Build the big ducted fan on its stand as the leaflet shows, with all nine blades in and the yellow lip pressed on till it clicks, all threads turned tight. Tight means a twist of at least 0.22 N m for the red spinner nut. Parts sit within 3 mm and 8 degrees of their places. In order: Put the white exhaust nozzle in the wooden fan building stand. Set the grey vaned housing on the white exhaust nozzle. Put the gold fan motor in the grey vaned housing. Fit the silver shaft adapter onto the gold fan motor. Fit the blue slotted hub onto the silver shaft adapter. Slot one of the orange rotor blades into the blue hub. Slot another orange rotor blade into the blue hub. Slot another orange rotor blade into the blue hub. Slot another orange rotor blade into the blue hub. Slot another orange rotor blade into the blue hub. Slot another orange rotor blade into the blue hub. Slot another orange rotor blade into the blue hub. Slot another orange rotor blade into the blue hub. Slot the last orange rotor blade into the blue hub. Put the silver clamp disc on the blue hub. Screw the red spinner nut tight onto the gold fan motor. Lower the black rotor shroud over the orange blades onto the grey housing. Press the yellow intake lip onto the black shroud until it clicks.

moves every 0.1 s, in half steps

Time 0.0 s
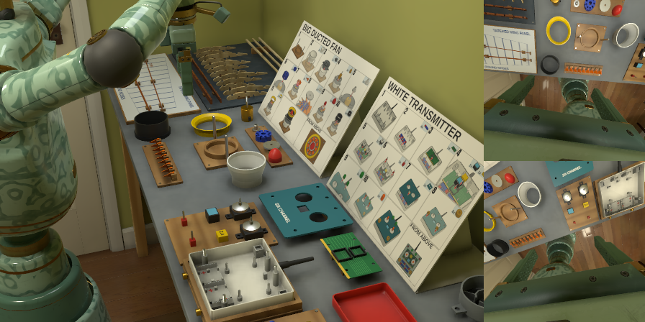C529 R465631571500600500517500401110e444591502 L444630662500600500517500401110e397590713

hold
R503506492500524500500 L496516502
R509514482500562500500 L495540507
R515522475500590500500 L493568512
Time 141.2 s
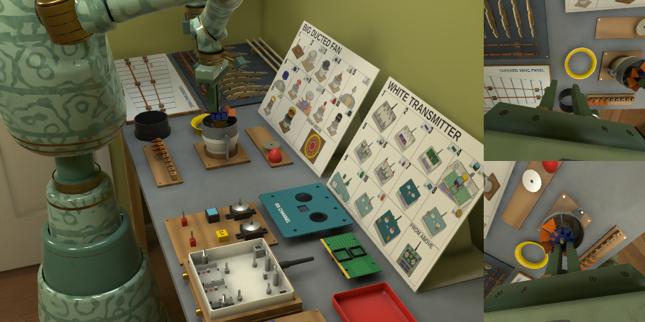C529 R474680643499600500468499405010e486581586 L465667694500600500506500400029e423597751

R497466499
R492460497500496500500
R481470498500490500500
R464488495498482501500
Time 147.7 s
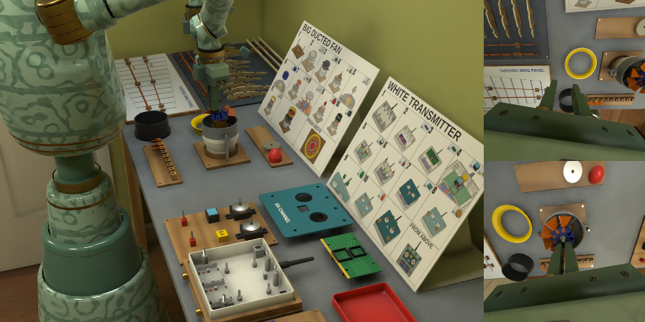C529 R474678641499600499543499410005e485575587 L465667694500600500506500400029e423597751

hold
hold
hold
R500496500
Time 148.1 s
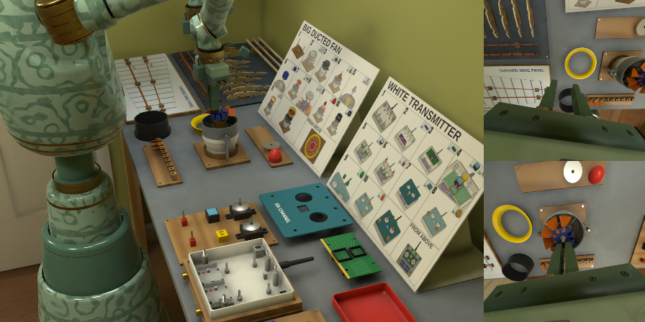C529 R474678641499600499543499410005e485575587 L465667694500600500506500400029e423597751

R500494500
R499494498
hold
hold
R498500501
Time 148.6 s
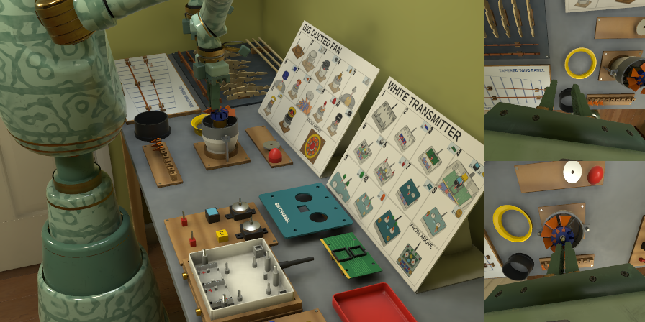C529 R474677640499600499543499410005e484575587 L465667694500600500506500400029e423597751

hold
hold
hold
R499500498502502499500
R499500498502506499500
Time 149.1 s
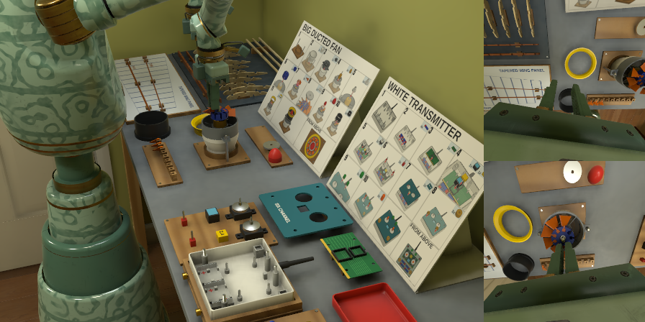C529 R474678640499600500542500409005e485575587 L465667694500600500506500400029e423597751

R500502500500506500500
R500506500
R500508500
R499508498
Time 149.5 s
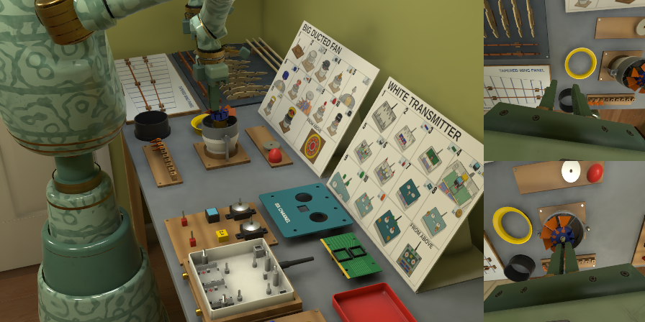C529 R474679640499600499540500408005e485575587 L464667694500600500506500400029e423597751

R500498500
R502498499
hold
hold
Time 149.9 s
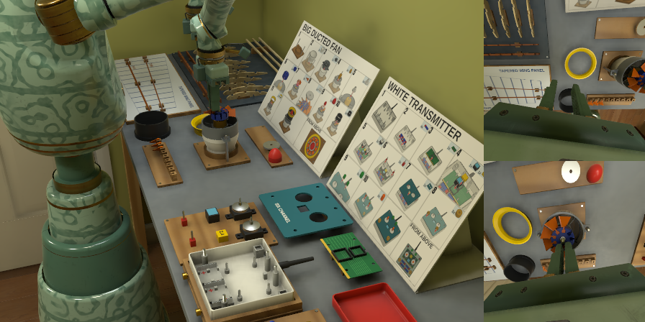C529 R474678640499600499540500408005e485575587 L465667694500600500506500400029e423597751

hold
hold
R500496500
R500492500
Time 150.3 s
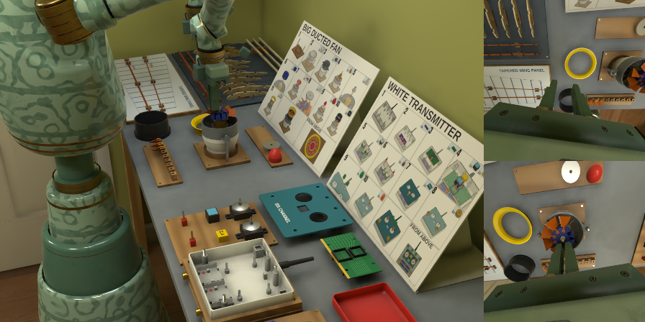C529 R474678640499600499540500408005e485575587 L465667694500600500506500400029e423597751

hold
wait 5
R498500501
R498502501
R498504501
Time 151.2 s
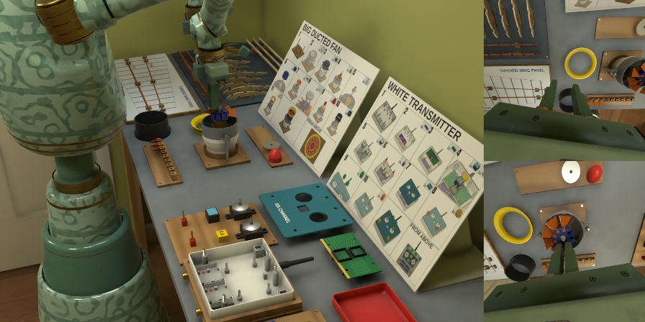C529 R474678641499600499540500408005e485575587 L465667694500600500506500400029e423597751

R497506499
R499506498
R500510500
R500498500
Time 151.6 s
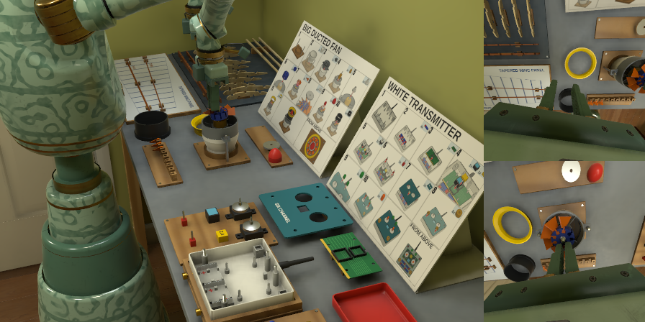C529 R474679641499600499540500408006e485576587 L464667694500600500506500400029e423597751

hold
hold
hold
hold
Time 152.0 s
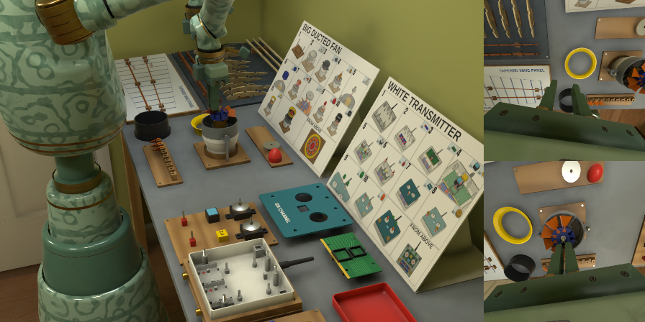C529 R474678641499600499540500408005e485575587 L465667694500600500506500400029e423597751

hold
R500496500
R500494500
R500494500
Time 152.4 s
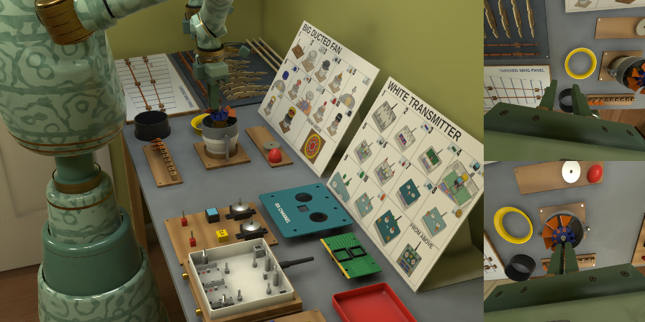C529 R474678641499600499540500408005e485575587 L465667694500600500506500400029e423597751

hold
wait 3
R499500498
R499502498500502500500
R499504498
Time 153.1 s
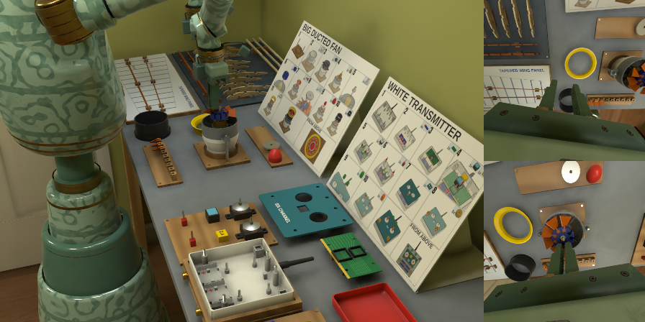C529 R474678640499600499540500408005e485575587 L465667694500600500506500400029e423597751

R499506498
R499508498
R500508500
R500506500
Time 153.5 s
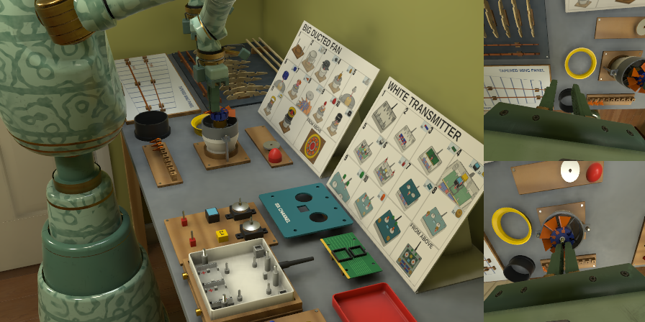C529 R474679640499600499539500408005e485576587 L465667694500600500506500400029e423597751

R500506500
R498504501500514500500
R497502504500540500500
R498500505499558498500
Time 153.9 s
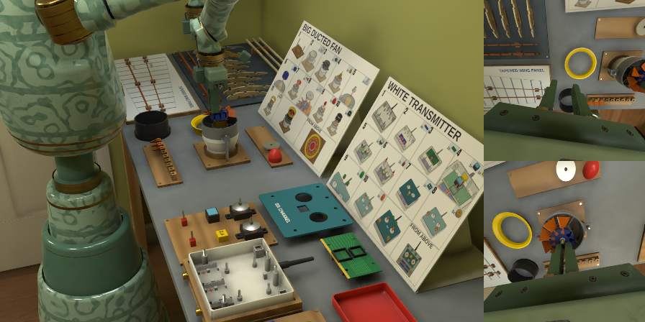C529 R474680641499600499527500404005e485577587 L465667694500600500506500400029e423597751

R498500505499564498500
R499500507502566499500
R499500507502564499500
R500498504500550500500
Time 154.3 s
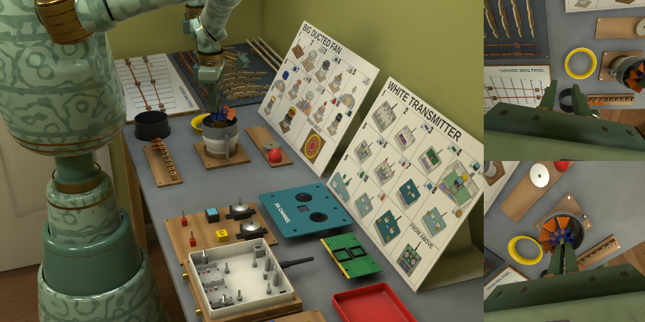C529 R474680642499600500480499402005e485579587 L465667694500600500506500400029e423597751

R498498501500526500500
hold
hold
R500500500
